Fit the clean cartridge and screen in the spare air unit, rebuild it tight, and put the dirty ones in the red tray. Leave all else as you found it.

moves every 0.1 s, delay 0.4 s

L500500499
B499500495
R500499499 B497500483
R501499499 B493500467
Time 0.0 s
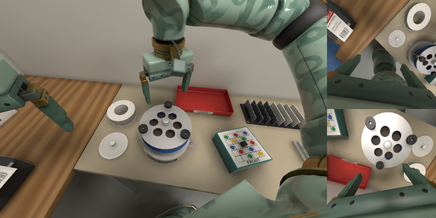C549 R502565320501600500408501460110e573521327 L441550275500600500591500541110e381514241 E476550

B490500451
B488501440
B486501432
B486501429
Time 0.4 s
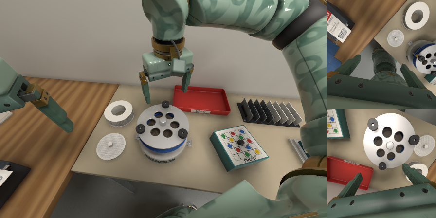C549 R502565320501600500408501460110e571521328 L441550275500600500591500541110e381514239 E476550

L501499499 B486501432
B488501439
B490500450
B493500464
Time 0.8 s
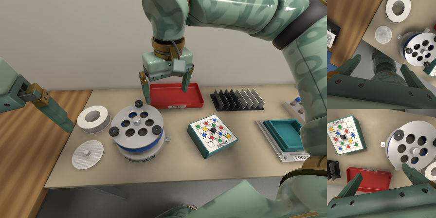C550 R502565320501600500408501460110e573521327 L441550275500600499591500541110e381514240 E476550

B496500481
hold
hold
hold
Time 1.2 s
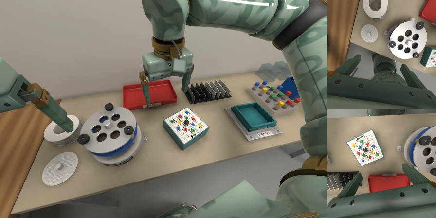C549 R502565320501600500408501460110e572521327 L441550275500600499591500541110e381514241 E476550

hold
hold
hold
E503500
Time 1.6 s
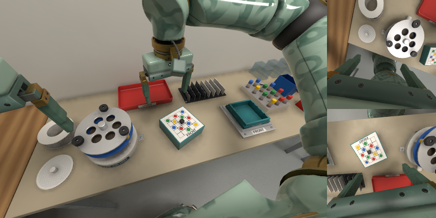C549 R502565320501600500409501460110e573521327 L441550275500600499591500541110e381514241 E476550

E521503
E551508
E585513
E610517
E620518
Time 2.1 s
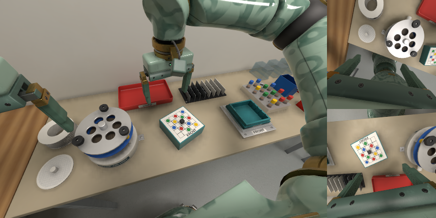C549 R502565320501600500408501460110e573521327 L441550275500600500591500541110e381514241 E476550

E611517
E584512
hold
hold
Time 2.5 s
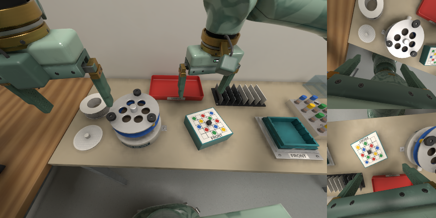C553 R532564314501600500400501494110e601520296 L460549293500600500600500506110e391513282 E497553

hold
hold
hold
hold
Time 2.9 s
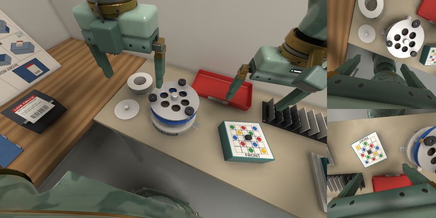C555 R557564299501600500404501527110e616519259 L482548303500600500596500473110e414512315 E516556

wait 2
L500500499
L501501497498498499500
L503501496496497497500e496503500
L504502495494496496500e496502499
L505502492492494496500e494505500
L507502490490492495500e494506500
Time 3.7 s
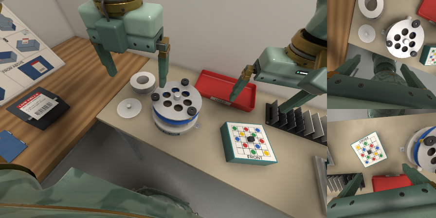C556 R559563298501600500405501530110e617519256 L483548304500600500596500471110e416512318 E517556

L509501488488491493500e494506499
L511501487486489492500e491511500
L513499486483486492500e491512500
L515496484479484492500e490511499
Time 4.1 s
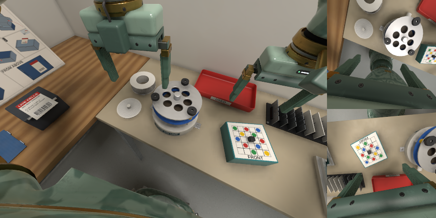C556 R559563297501600500405501530110e617519256 L485549301505600491597494477110e414513317 E517556

L517491483476481491500e489512498
L519486484473478491500e487513497
L521480486469475491500e486514496
L523474490465473492500e485513495
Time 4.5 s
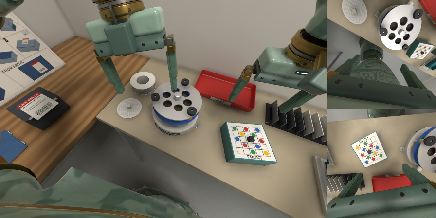C556 R559564298501600500405501530110e617519256 L490550296518595473598480497110e411517318 E517556

L524469497461471494500e485514495
L524464507456469495500e485515494
L523460519451468496500e484516493
L520458532447467497500e482514491
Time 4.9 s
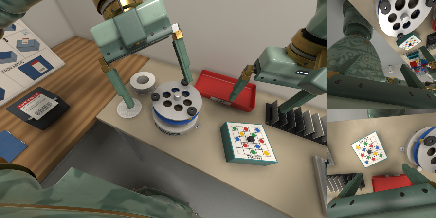C556 R559563298501600500405501530110e617519256 L497546290537579451592475530110e406522316 E517556

L515461547443466498500
L509467562439466499500
L501476576436466498500
L491491586434466497500
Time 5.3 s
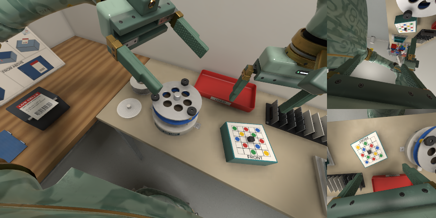C556 R559563298501600500405501530110e617519256 L508530292571535439563508578110e400528314 E517556

L480507593431466496500
L471523593434466495500
L465534587443466496500
L464539577456466499500e493500494
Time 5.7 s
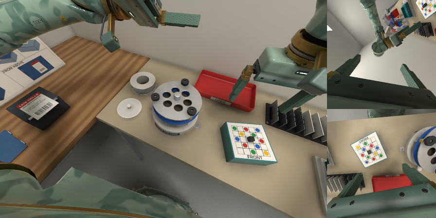C556 R559564298501600500405501530110e617519256 L513516317595492471525575562110e393534310 E517556

L466538565470467506500e500498500
L469538552479470515500e504494504
L471536539485475522500e508490507
L471536527487481526500e508488507
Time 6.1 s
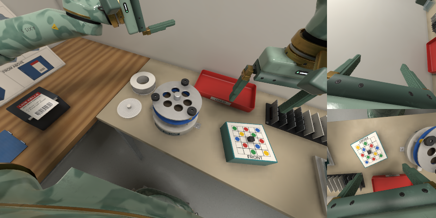C556 R559564298501600500405501530110e617519256 L504522351596486526517598491110e387537305 E517556

L469535517486485529500e510488508
L469533506485489530500
L468530497483493529500
L465525490481494526500
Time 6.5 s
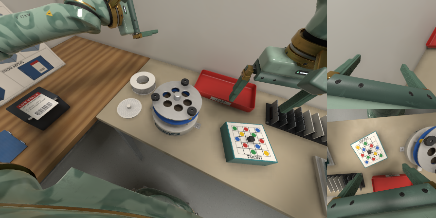C556 R559563298501600500405501530110e617519257 L489541379570521568515589457110e388535306 E517556

L463519485479493521500
L461513482478491516500e503491501
L460507480477488510500e501495500
L461503478477486506500e498497498
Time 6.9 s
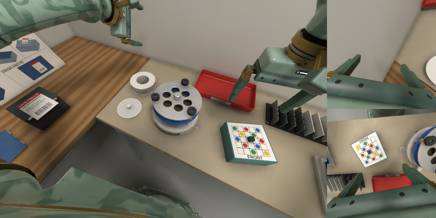C556 R559563298501600500405501530110e617519256 L475555383541560569488578439110e391530308 E517556

L464499477479486504500e497496497
L468495477481488504500e497496497
L472493478483490503500e497497497
L476492480485492502500e497497497
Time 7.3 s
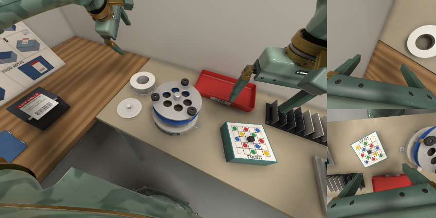C556 R559564298501600500405501530110e617519257 L459562376516586549482551416110e392526308 E517556

L478491482487494502500e498497498
L481490484489496502500e498498498
L484491487491497502500e498496497
L487491490493497501500e499496498
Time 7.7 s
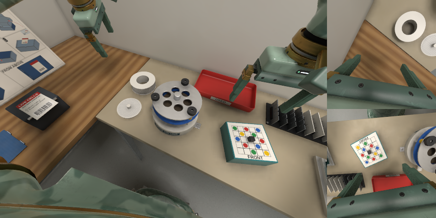C556 R559563297501600500405501530110e617519256 L445561366505597524497524403110e390525306 E517556

L488492491494498501500e499500499
L491495493495499501500
L494496496497499500500
L496496496498500500500
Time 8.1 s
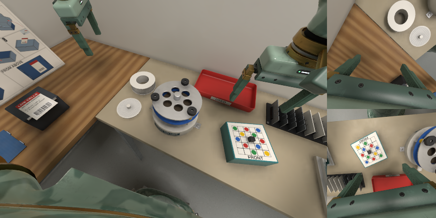C556 R559563297501600500405501530110e617519256 L436558360501600508504508400110e389524305 E517556

L497497497
hold
L500500500
hold
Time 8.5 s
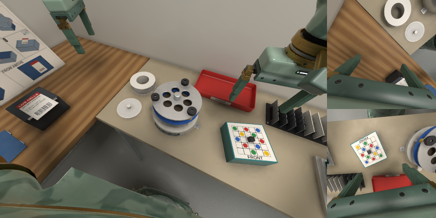C556 R559563298501600500405501530110e617519256 L432555357500600501506501400110e388523304 E517556

hold
hold
R495499499500516500460
R490498499500532500460
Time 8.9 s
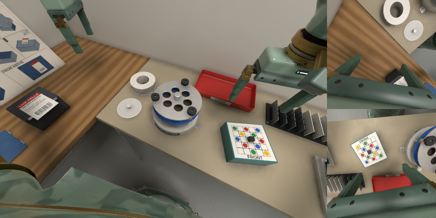C556 R559563298501600500405501530110e617519256 L432555357500600500506500400110e388523304 E517556

R486498500500544500460
R484498500500550500467
R484498499500553500500
R484497499500555500500e489512515
R484497499500554500500
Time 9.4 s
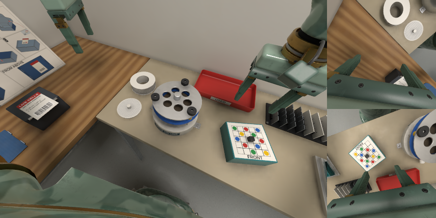C556 R557563298501600500414501551070e616519258 L432555357500600500506500400110e388523304 E517556

R484498499500553500500
R484498499500554500500
R484497499500554500500e487512514
R484497499500554500500e485514515
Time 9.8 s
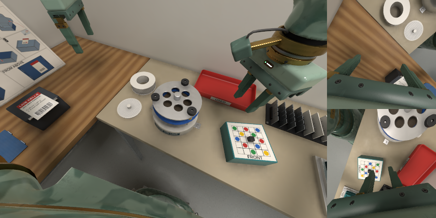C556 R549562298501600499483501598037e611523264 L432555357500600500506500400110e388523305 E517556

R483498500500554500500e485507513
R483498500500554500500e487500510
R484497499500553500500e487498509
R484497499500553500500e487499509
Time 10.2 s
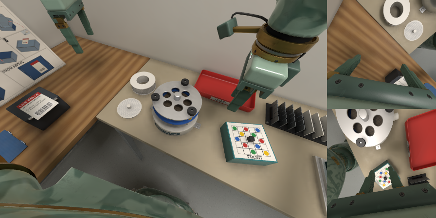C556 R543561298501600499550500587037e606528270 L432555357500600500506500400110e388523304 E517556

R484498499500554500500e487498508
R484498499500554500500e486497508
R484497499500554500500e486497508
R484497499500554500500e486498508
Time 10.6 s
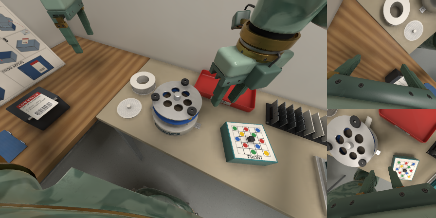C556 R535560298500600500599500515037e600529275 L432555357500600500506500400110e388523304 E517556

R484498500500554500500e486497507
R484498499500554500500e485499507
R484497499499554500500e486500507
R483497499499554500500e485499507
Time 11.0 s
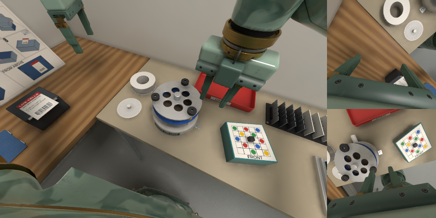C556 R529560298500600500586500448037e594528278 L432555357500600500506500400110e388523305 E517556

R484498499500552500500e486497506
R487498499500544500500e490497504
R490498499500533500500
R495499500500519500500
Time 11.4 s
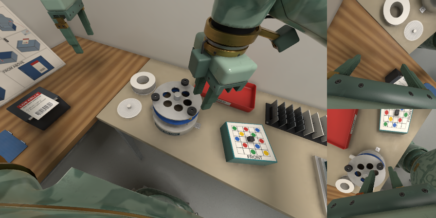C556 R521559298500600500514500401037e588528282 L432555357500600500506500400110e388523305 E517556

hold
hold
hold
R500499499
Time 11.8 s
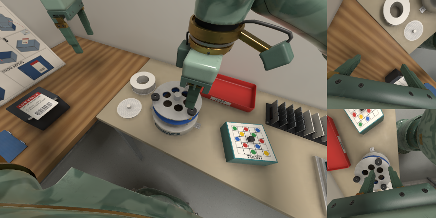C556 R516558298500600500457500410037e583526284 L432555357500600500506500400110e388523304 E517556

hold
R500499498
hold
R500499499
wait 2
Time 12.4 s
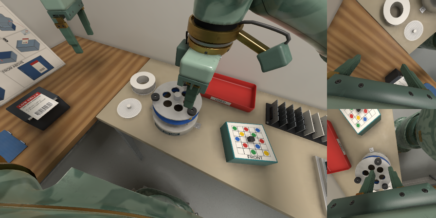C556 R516558298500600500455500411037e583527284 L432555357500600500506500400110e388523304 E517556

R506509502500509500500
R512520504500517500500
R510530503500514500500
R505533502500506500500
R501528500
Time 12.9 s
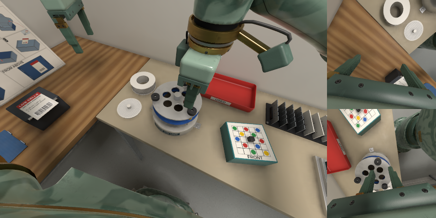C556 R516558297500600500454500411037e583527284 L432555357500600500506500400110e388523304 E517556

R500519499
R500509500
R500503499500500500473
R500500499
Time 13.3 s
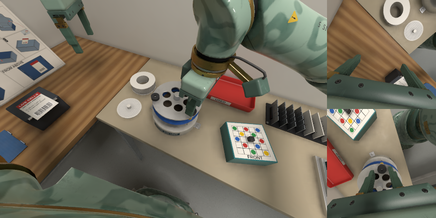C556 R520569299500600500440500420037e586536283 L432555357500600500506500400110e388523304 E517556

hold
hold
hold
hold
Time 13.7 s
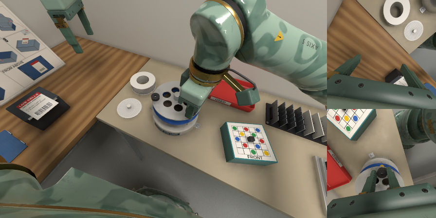C556 R520574298500600500440500420025e587540283 L432555357500600500506500400110e388523304 E517556

R501499500500476500500
R500499500501451500500
R500499500501439501500
R500499500501437501500
R500499500501438500500e503485498
R500499500501438500500
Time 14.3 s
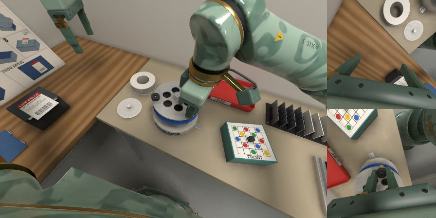C556 R520574299500600500450500413024e587539283 L432555357500600500506500400110e388523304 E517556

R500499500502439500500
R500499500502440500500
R500499500501439501500
R500499500501439501500
